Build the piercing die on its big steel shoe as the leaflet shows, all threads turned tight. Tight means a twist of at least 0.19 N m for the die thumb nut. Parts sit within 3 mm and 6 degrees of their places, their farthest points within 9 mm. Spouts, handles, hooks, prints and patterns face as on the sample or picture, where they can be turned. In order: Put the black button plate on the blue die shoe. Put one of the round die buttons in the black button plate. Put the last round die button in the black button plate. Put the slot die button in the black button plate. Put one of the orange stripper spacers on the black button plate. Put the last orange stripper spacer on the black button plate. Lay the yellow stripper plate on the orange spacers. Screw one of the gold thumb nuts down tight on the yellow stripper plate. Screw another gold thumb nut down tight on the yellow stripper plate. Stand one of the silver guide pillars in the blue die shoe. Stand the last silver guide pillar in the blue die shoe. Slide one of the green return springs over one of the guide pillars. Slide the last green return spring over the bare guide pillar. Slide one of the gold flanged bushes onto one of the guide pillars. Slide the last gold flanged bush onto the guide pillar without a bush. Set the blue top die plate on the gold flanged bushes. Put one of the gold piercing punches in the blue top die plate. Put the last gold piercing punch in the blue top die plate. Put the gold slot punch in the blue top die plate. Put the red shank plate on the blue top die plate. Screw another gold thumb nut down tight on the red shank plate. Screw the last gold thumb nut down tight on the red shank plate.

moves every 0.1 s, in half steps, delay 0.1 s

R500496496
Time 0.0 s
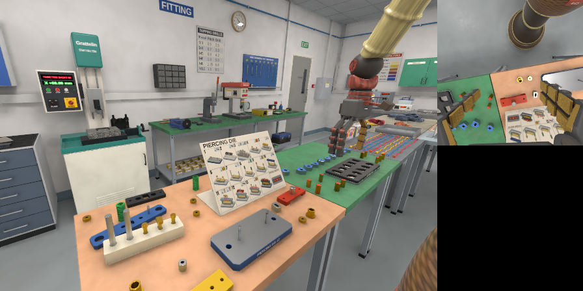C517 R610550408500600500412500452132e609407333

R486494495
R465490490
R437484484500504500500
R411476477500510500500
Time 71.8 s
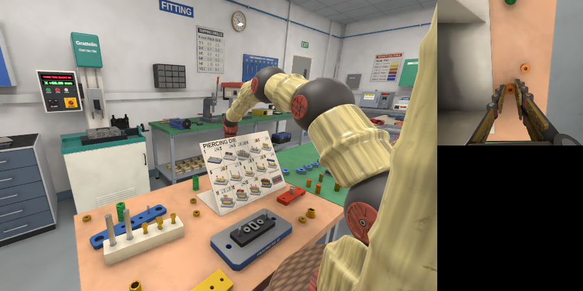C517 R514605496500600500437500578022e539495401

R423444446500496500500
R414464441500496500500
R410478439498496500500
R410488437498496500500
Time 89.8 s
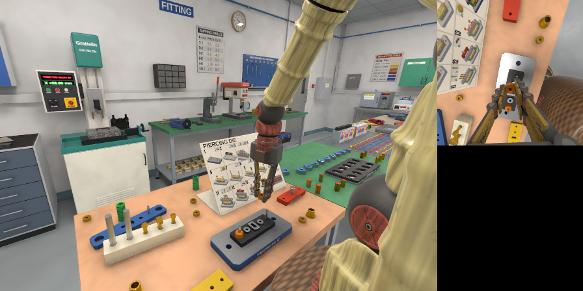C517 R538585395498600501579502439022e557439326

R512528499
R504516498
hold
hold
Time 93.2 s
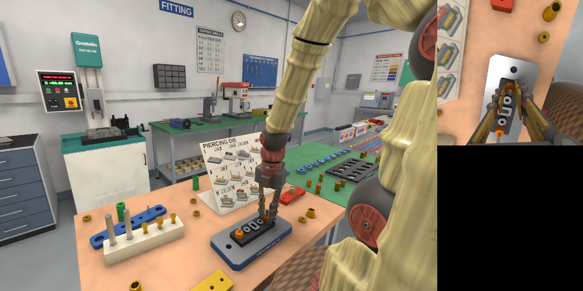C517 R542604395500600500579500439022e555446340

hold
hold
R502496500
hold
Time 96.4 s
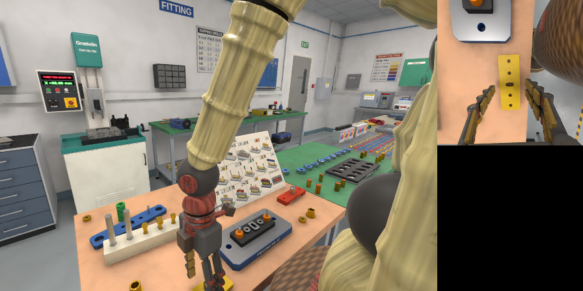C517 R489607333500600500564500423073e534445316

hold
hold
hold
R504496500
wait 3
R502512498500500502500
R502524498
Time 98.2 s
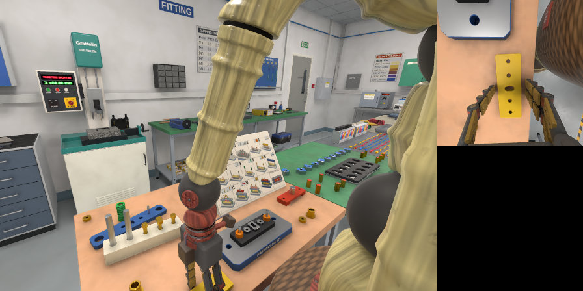C517 R489614333500600500564500423073e528449318

R502498500500500500460
hold
R502496500500500500460
R502496500500500500460
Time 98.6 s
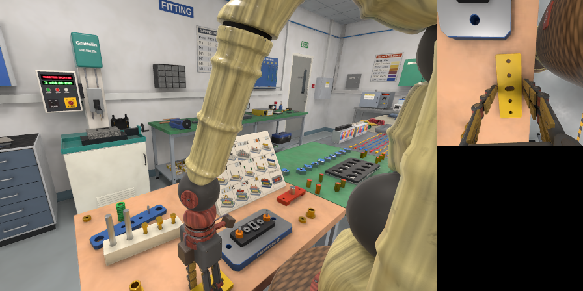C517 R489614333500600500564500423059e528449318

R504496500500500500490
R504496500500500500490
R504496498500500500490
hold
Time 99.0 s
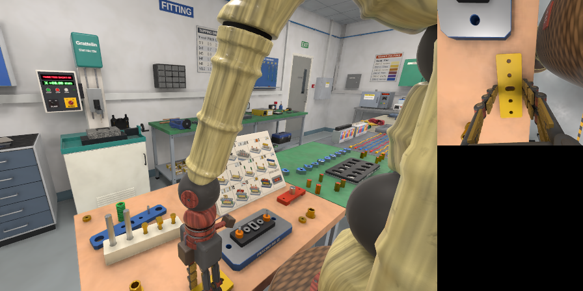C517 R489614333500600500564500424057e528449318

R502496500
hold
hold
hold
hold
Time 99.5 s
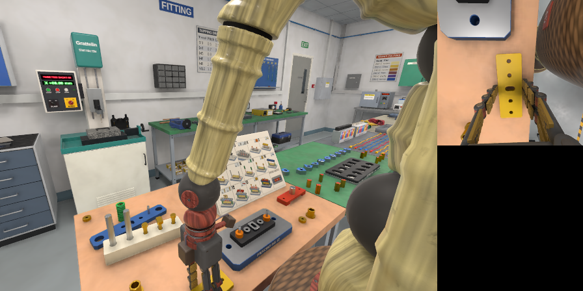C517 R489614333500600500564500424057e528449318

hold
R502478500
R504456502
R513430513500502502500
R525412525
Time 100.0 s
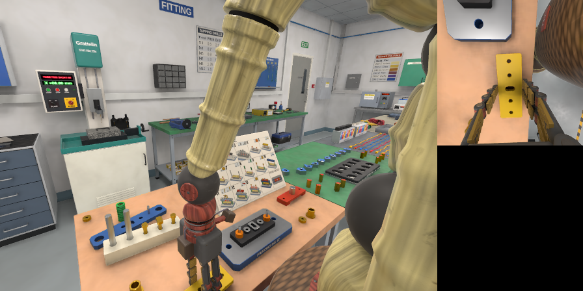C517 R489609334500600500564500423057e531447317

R539412542
R549426557
R556444569502504498500
R558454575502504498500
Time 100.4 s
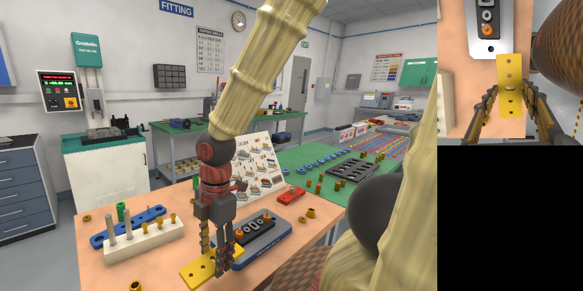C517 R497594344499600499564500423057e548440313

R563464576
R567468576502502498500
R569472576
R567474578502504498500
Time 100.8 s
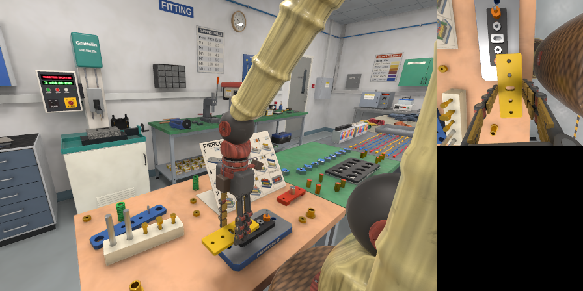C517 R510587360499600499562500422057e555437312

R567478580
R567482580
R565498576
R556514567502502498500
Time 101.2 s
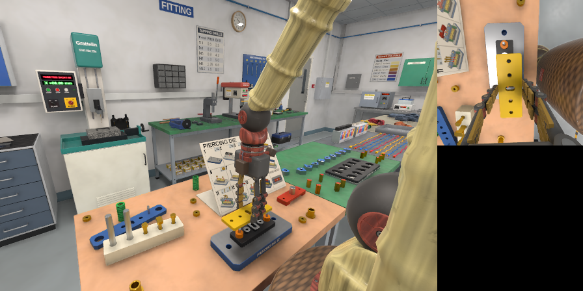C517 R523584377499600499561500421057e557437315

R539526544
R521530521
R508522506502500500500
R502510500
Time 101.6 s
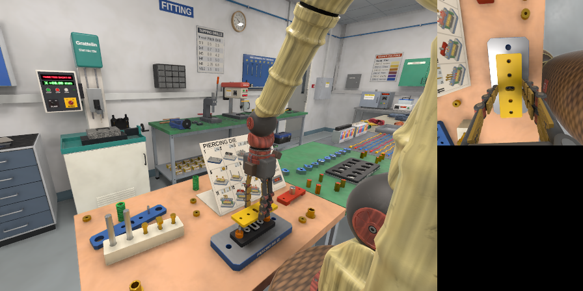C517 R530591385500600499560499420057e555439324

R502500498
hold
hold
hold
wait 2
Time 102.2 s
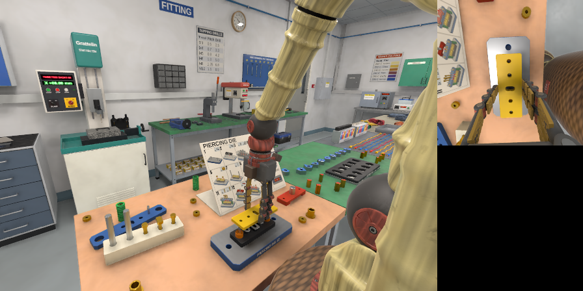C517 R530593385500600500560500420057e554440326

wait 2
R500498498
R498502496
R498506496
R500508498
R502516498
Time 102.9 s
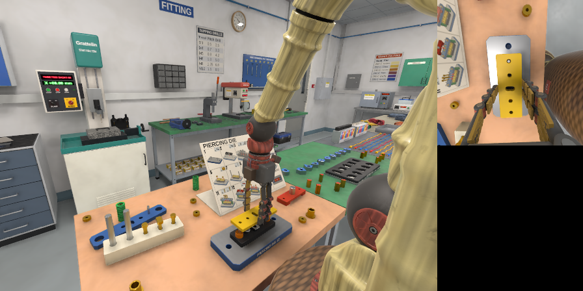C517 R529594385500600500560500420057e553441327

R502522500
R502520498
R502510498
R502502498
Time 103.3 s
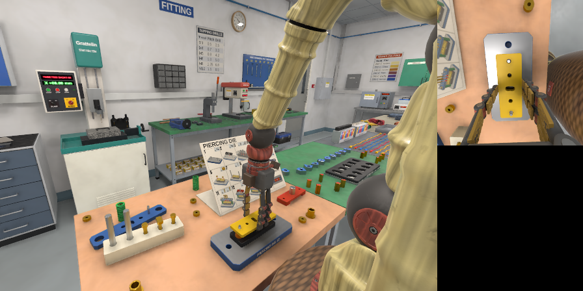C517 R529600385500600500560500420057e552443332

hold
hold
hold
R502502500502500500511
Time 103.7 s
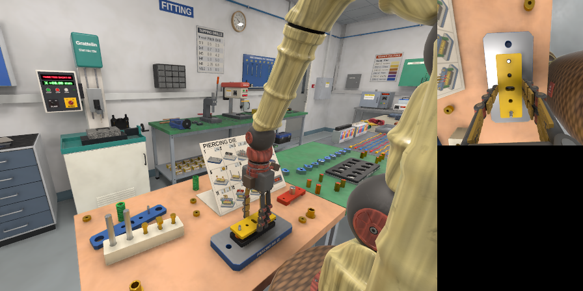C517 R529600385500600500560500420057e551443332

hold
hold
R502502498500500500500
hold
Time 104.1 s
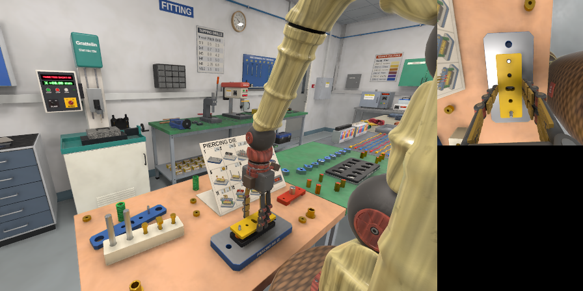C517 R529600385500600500561501420057e551443333

hold
R504496498
hold
R502486500
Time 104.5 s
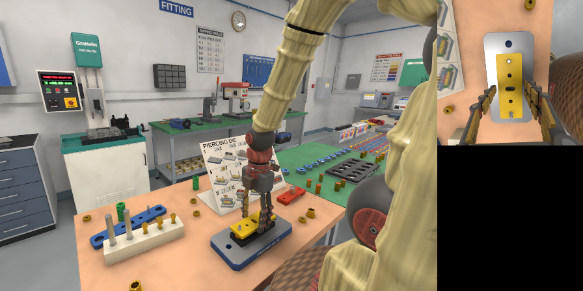C517 R529601385500600500561501420068e551444333

R498470500
R482456509
R459452524500502500500
R436460540500502500476
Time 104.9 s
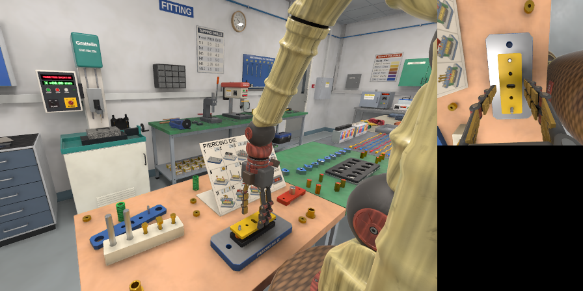C517 R527596385499600501560501420068e552442329

R421478549498504500500
R415494551
R413502551500504502500
R413502549502504502500
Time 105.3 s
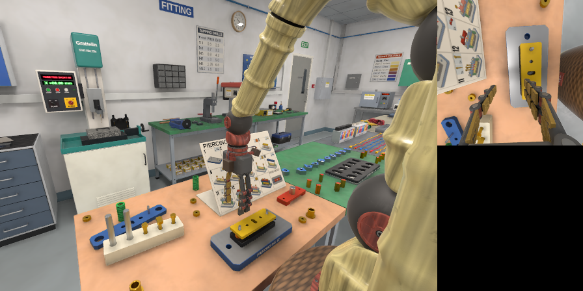C517 R511591395501600499559499419068e545443335

R417504547502504502500
R417506549502504502500
R417506551500504502500
R423518549
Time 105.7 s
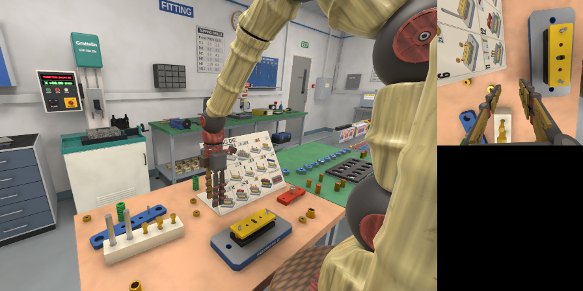C517 R493593405501600500556499417044e535448345

R438538540500502502500
R461548526
R485544513502502504500
R498532502
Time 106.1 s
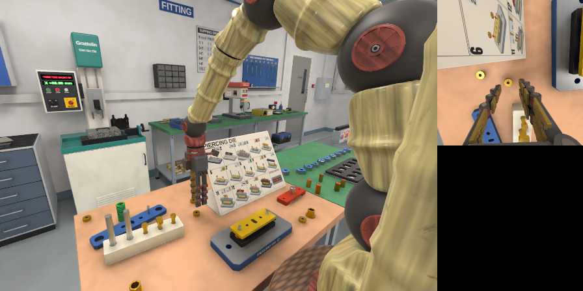C517 R478600413501600499555498416044e524457354

R504520498
R504510498
R504504500
R502502500
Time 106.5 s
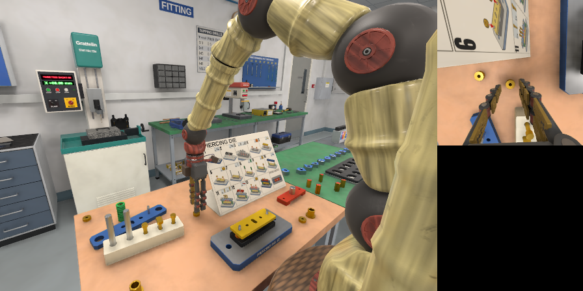C517 R478605413500600500554500416044e523460357

hold
hold
hold
R502512498
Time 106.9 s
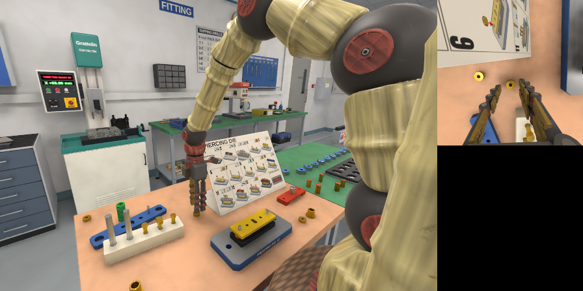C517 R478606414500600500554500416044e523460357

R500526496
R500530496
R500524498500502500500
R502516500
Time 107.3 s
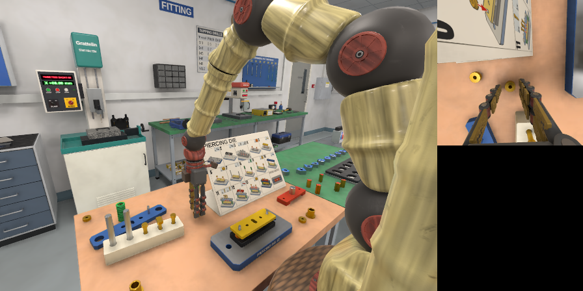C517 R477612413500600500554500416044e521462359

R504510498500500500500
hold
hold
R502496500500500500460
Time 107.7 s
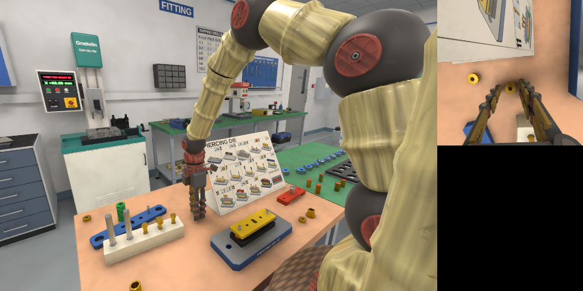C517 R477614413500600500554500416044e520464360

R502496500500500500460
R502496500500500500460
hold
R504498498500500500460
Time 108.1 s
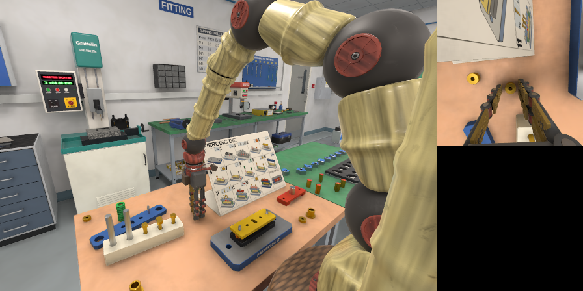C517 R477614413500600500554500416036e520464360

hold
hold
hold
hold
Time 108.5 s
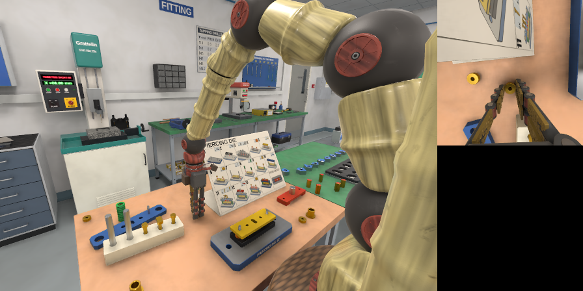C517 R477614413500600500554500416026e520464360

hold
R506478496500498500500
R516458491500494500500
R537444476500472502500
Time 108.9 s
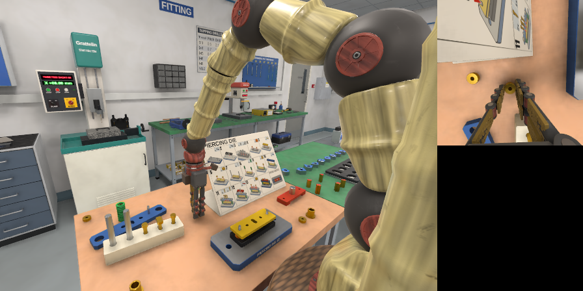C517 R478612413500600500555500416026e520463359

R560448456500446500500
R569452442500430500500
R568456436498424498500
R566460432498422498500
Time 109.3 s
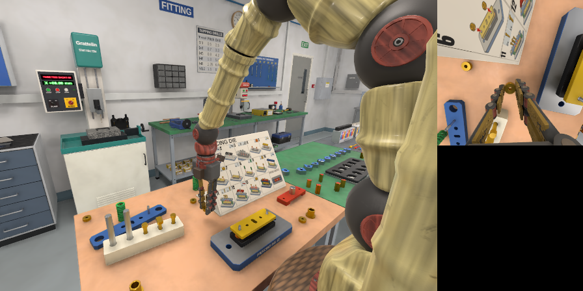C517 R490601403499600500583501444026e530453350

R564460432498420498500
R564460430498420498500
R564460430498422498500
R564464428498426498500
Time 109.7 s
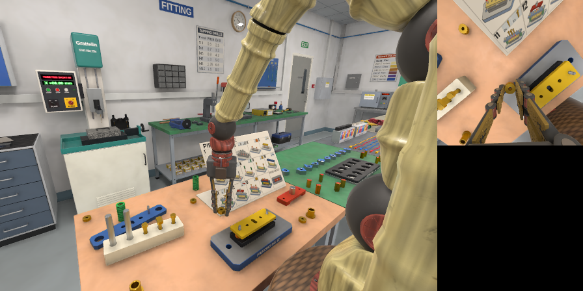C517 R503594389500600500600500498026e541445336

R562470430500436498500
R551486445500460498500
R534502462
R517510483
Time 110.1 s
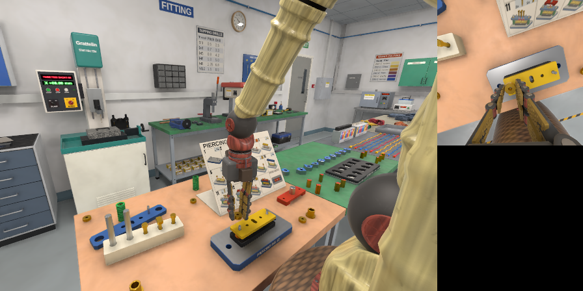C517 R515590376501600501594499535026e551439322

R506510496498500500500
R504506498
R504500498
hold
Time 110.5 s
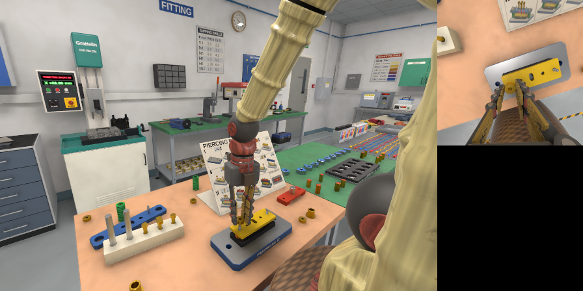C517 R516592375501600500594499535026e551440322

hold
hold
hold
hold
